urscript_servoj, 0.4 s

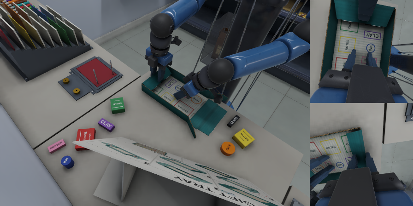R joints -7 -12 107 -1 -95 9, 359 -188 841, 0 -2 -100, -5 -100 2, 28. L joints -30 -3 89 28 -73 -70, 359 -66 819, -4 -51 -86, -100 9 -1, 34. Torso joints 771. Base. Camera 818 134 1384, -50 -35 -79, -62 79 4
servoj([-0.1182, -0.2087, 1.8689, -0.0240, -1.6596, 0.1653]) # right
rq_move(178) # right
servoj([-0.5310, -0.0500, 1.5505, 0.4936, -1.2823, -1.2215]) # left
rq_move(162) # left
set_torso([0.771])
set_base([0.000, 0.000, 0.0000])

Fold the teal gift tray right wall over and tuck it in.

servoj([-0.1284, -0.2069, 1.8476, -0.0484, -1.6432, 0.1738]) # right
rq_move(191) # right
servoj([-0.5323, -0.0494, 1.5456, 0.4918, -1.2776, -1.2210]) # left
